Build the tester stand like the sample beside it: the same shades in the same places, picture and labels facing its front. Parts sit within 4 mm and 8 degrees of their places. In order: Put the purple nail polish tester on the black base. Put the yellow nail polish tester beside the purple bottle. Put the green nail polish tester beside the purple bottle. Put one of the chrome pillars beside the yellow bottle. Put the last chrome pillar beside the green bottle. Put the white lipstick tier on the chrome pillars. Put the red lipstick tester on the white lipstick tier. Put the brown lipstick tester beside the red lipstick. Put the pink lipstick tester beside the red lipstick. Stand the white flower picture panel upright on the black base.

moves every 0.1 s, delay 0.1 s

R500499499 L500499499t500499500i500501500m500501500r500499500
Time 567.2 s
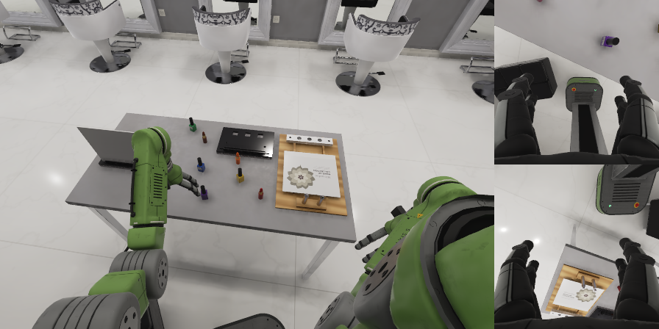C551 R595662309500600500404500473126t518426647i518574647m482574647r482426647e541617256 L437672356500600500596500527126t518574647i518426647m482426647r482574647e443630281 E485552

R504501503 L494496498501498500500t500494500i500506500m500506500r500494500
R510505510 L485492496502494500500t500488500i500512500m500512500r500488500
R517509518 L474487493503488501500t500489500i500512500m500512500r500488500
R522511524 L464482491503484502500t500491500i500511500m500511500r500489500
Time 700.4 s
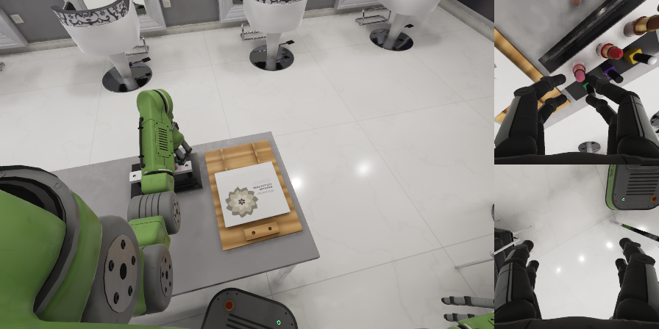C555 R642670255500600500404500527126t518426647i518574647m482574647r482426647e568623237 L436673381499600502407498537032t518524647i518476647m482476647r482524646e448623305 E516556

L535503538500485500500
L539505537500484499500
L543505530500484499500
L547505521501483499500
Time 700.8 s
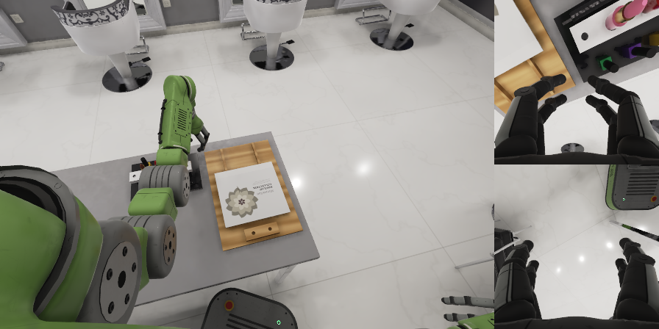C555 R642670255500600500404500527126t518426647i518574647m482574647r482426647e568623236 L452675396499600500401499515032t518524647i518476647m482476647r482524646e454615318 E516556

L550506510501483500500
L552506500501484500500
L552507492501485499500
L549508487500485499500
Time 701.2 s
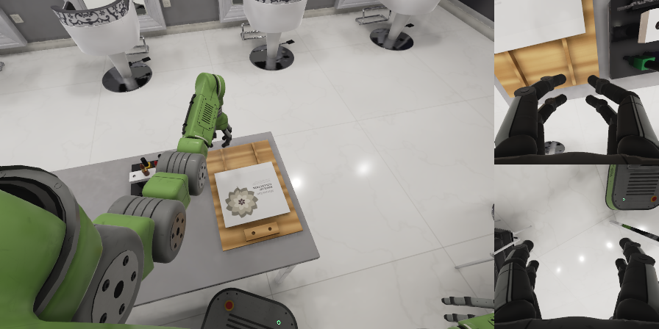C555 R641670255500600500404500527126t518426647i518574647m482574647r482426647e568623236 L474678398499600500400499491032t518524647i518476647m482476647r482524646e464614321 E516556

L543511486500487499500
L535513489500490499500
L524515492500493499500
L511516495
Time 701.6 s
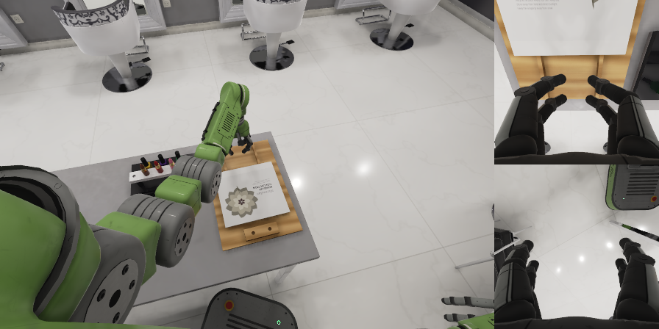C555 R641670255500600500404500527126t518426647i518574647m482574647r482426647e568623236 L490684394499600499403499476032t518524647i518476647m482476647r482524646e470616319 E516556

L502513498
L500506499
L499502499
hold
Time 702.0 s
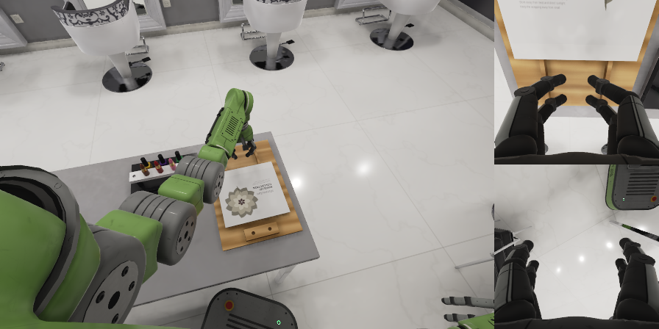C555 R641670255500600500404500527126t518426647i518574647m482574647r482426647e568623236 L491688393500600499403500475032t518524647i518476647m482476647r482524646e471616319 E516556

hold
hold
L500509499t500498499i500503499m500503499r500498499
L501519499t500494499i500508498m500509498r500493499
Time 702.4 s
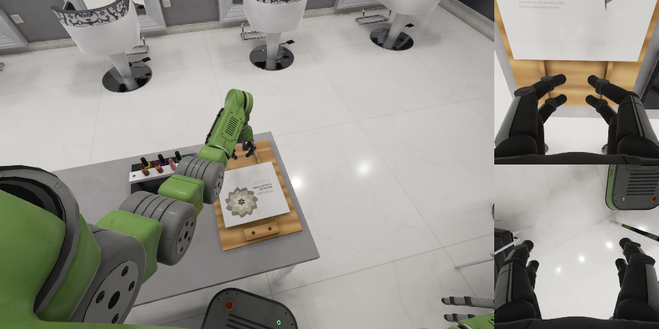C555 R641670255500600500404500527126t518426647i518574647m482574647r482426647e568623237 L491689393500600499403500475031t518524646i518476647m482476647r482523646e471616320 E516556

L501526498500499500500t500499500i500502500m500502500r500499500
L501526497t500496499i500506499m500506499r500495499e502502503
Re500497500 L503518488t500502501i500497501m500497501r500502501e500514490
L505508478r500502501e499524477
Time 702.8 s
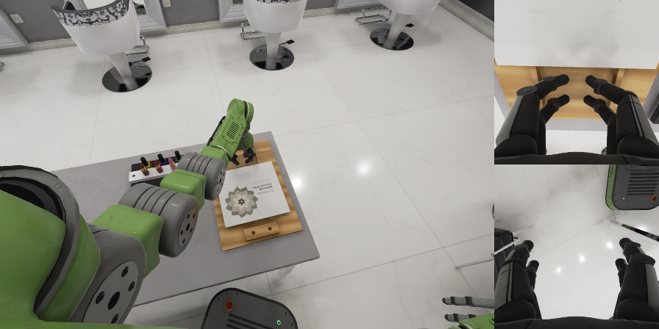C555 R641669254500600500404500527126t518426647i518574647m482574647r482426647e568622236 L492698391500600499403499474022t518520646i518482646m482482646r482519645e471617319 E516556

L506502472e498524471
L506501469e497522471
L506500470m500499500e498518473
L506500471
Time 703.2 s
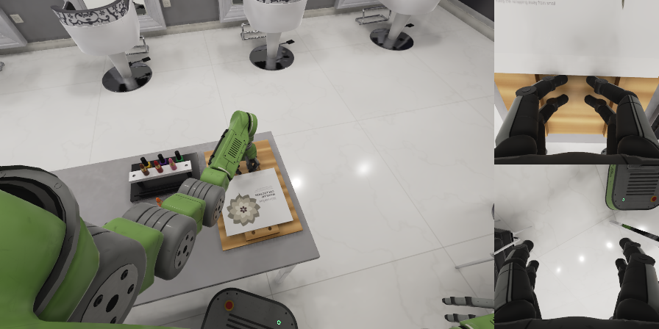C555 R641670255500600500404500527126t518426647i518574647m482574647r482426647e568622237 L495700379500600500403500474028t518522647i518478646m482479647r482522647e471628307 E516556

L506500472
L507500472
L505499476
L504499483
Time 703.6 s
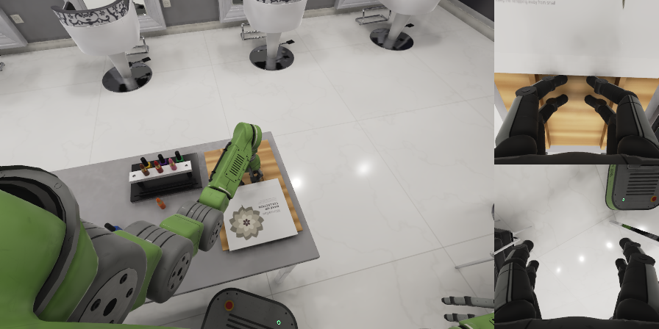C555 R641670255500600500404500527126t518426647i518574647m482574647r482426647e568622236 L498700368500600500403500474028t518522647i518478646m482478647r482522647e469634296 E516556

L500498493
L499497501
L498497503
hold
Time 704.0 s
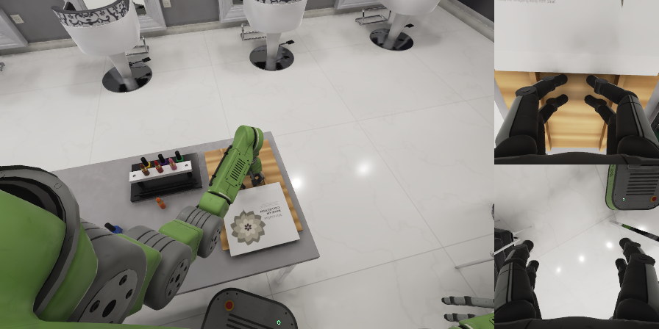C555 R641670255500600500404500527126t518426647i518574647m482574647r482426647e568622237 L498699367500600500403500474028t518522647i518478646m482478647r482522647e469634296 E516556

L499499500
R499499499
L499497499
L499487499
L499474500
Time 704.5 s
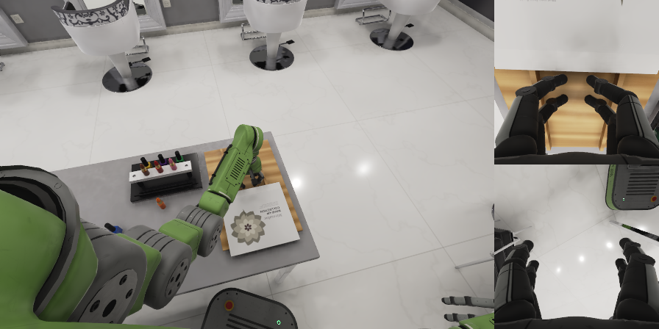C555 R642670255500600500404500527126t518426647i518574647m482574647r482426647e568622237 L498698367500600499403500474028t518522647i518478646m482478647r482522647e469634296 E516556

L499463500
L499458499
L499461499
L499470499
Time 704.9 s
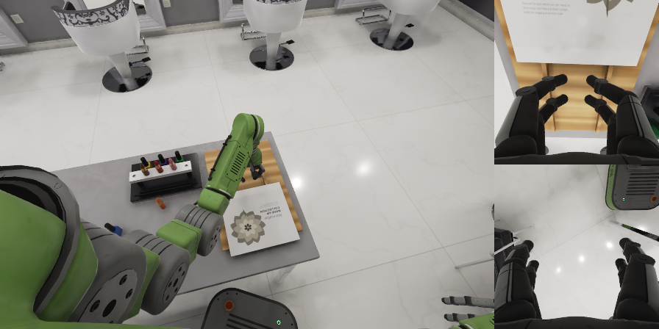C555 R642670255500600500404500527126t518426647i518574647m482574647r482426647e568622237 L498683367500600500403500474028t518522647i518478646m482478647r482522647e470631297 E516556

L499483500
hold
L499499500
hold
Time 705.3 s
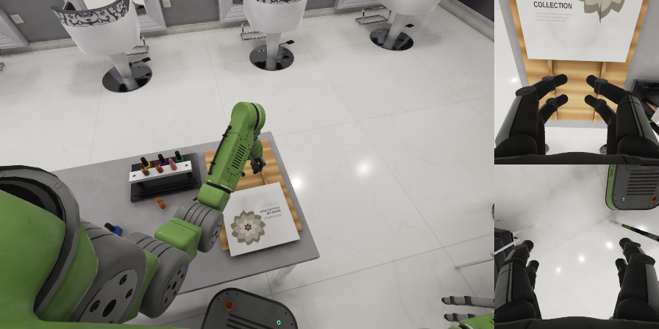C555 R642670255500600500404500527126t518426647i518574647m482574647r482426647e568622237 L498677367500600500403500474028t518522647i518478646m482478647r482522647e470630298 E516556

L499499499
hold
B497498502
B487494508
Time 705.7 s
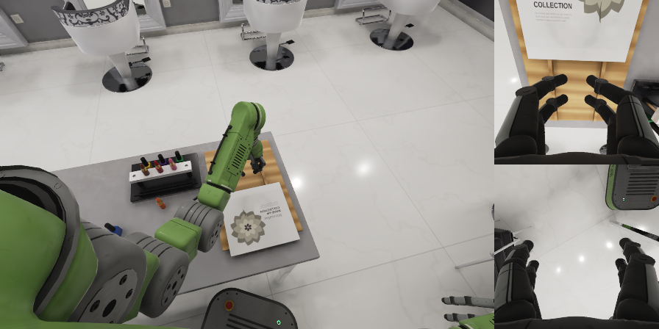C555 R642670255500600500404500527126t518426647i518574647m482574647r482426647e568622236 L498677367500600499403500474028t518522647i518478646m482478647r482522647e470630297 E516556

B473487517
B461481525
B452476531
B448475533
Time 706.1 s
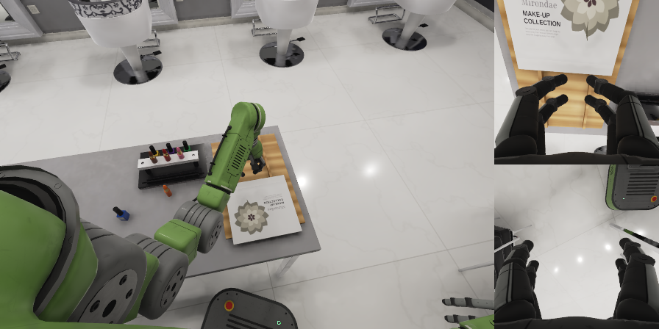C555 R641670253501600500404501527126t518426647i518574647m482574647r482426647e568622234 L498677366500600499403500474028t518522647i518478646m482478647r482522647e470630295 E516556

B448475533
L501501502 B454478530
B464482524
B477488516
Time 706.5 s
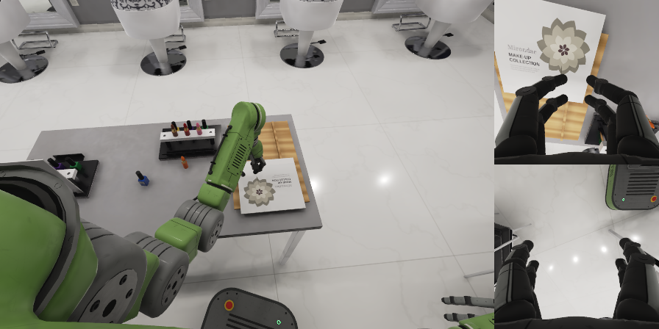C555 R642670256500600501404500527126t518426647i518574647m482574647r482426647e568622240 L499676369500600500403500474028t518522647i518478646m482478647r482522647e470630301 E516556

hold
hold
hold
hold
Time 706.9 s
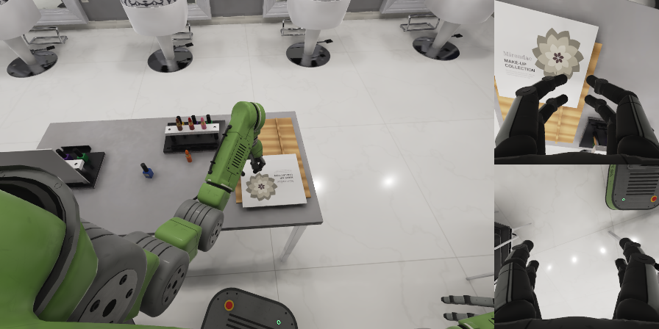C555 R641670255500600500404500527126t518426647i518574647m482574647r482426647e567622236 L498677367500600499403500474028t518522647i518478646m482478647r482522647e470630298 E516556

hold
hold
hold
hold
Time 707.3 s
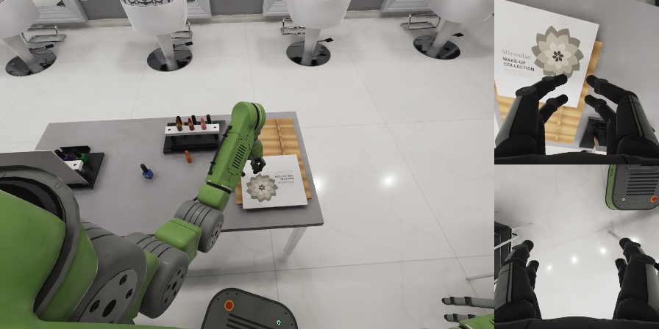C555 R641670255500600500404500527126t518426647i518574647m482574647r482426647e568622237 L498676367500600500403500474028t518522647i518478646m482478647r482522647e470630298 E516556

hold
hold
L502501497499506502500
L506502491499513505500
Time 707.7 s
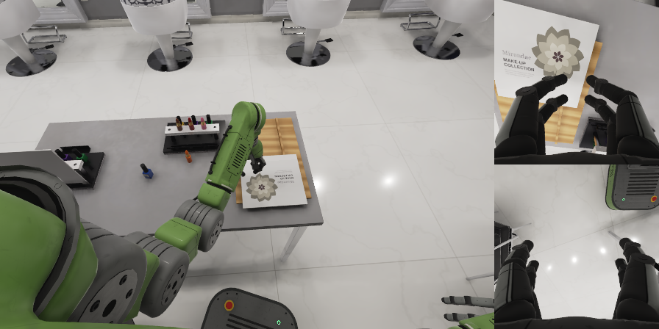C555 R642670255500600500404500527126t518426647i518574647m482574647r482426647e568622236 L499677367499600499403498477028t518522647i518478646m482478647r482522647e471630297 E516556

L511503486500520509500
L514505483500525512500
L516506482501529513500
L516507482502530513500
